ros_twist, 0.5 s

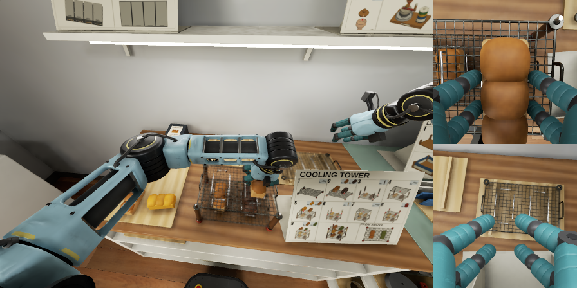R 562 -384 1189, 53 4 -85, 8 -100 0, 20, tips 18 -18 131, 19 18 131, -19 18 131, -19 -18 131. L 437 -111 1063, 27 1 -96, 0 -100 -1, 45, tips 19 31 131, 19 -31 131, -19 -30 131, -19 31 131. Base. Head 6 44. Camera 136 5 1515, 71 8 -70, 10 -99 0

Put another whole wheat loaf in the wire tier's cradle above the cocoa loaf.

right_twist: {linear: {x: 0.000, y: 0.001, z: 0.000}, angular: {x: 0.00, y: 0.00, z: 0.00}}
right_gripper: {position: 0.020}
right_thumb: {thumb_x: 0.000, thumb_y: 0.000, thumb_z: 0.000}
right_index: {index_x: 0.000, index_y: 0.000, index_z: 0.000}
right_middle: {middle_x: 0.000, middle_y: 0.000, middle_z: 0.000}
right_ring: {ring_x: 0.000, ring_y: 0.000, ring_z: 0.000}
left_twist: {linear: {x: -0.001, y: 0.001, z: -0.007}, angular: {x: 0.00, y: 0.00, z: 0.00}}
left_gripper: {position: 0.031}
left_thumb: {thumb_x: 0.000, thumb_y: 0.000, thumb_z: 0.000}
left_index: {index_x: 0.000, index_y: 0.000, index_z: 0.000}
left_middle: {middle_x: 0.000, middle_y: 0.000, middle_z: 0.000}
left_ring: {ring_x: 0.000, ring_y: 0.000, ring_z: 0.000}
cmd_vel: {linear: {x: 0.000, y: 0.000}, angular: {z: 0.000}}
head: {pan: 0.00, tilt: 0.00}
